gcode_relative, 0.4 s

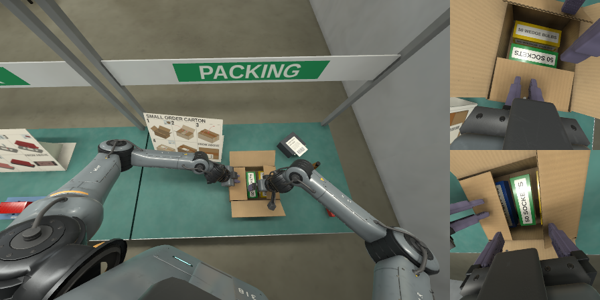R 362 -106 960, -8 17 -98, 39 -90 -19, 94. L 371 17 921, 22 -48 -85, -91 -41 0, 20. Base. Head 22 69. Camera 212 21 1728, 33 14 -93, 38 -93 0

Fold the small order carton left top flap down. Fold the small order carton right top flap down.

T1 G91 G1 X-5.9 Y12.4 Z-35.0 A-7.5 B-3.3 C0.2 S94.0
T2 G91 G1 X0.3 Y-0.4 Z-1.2
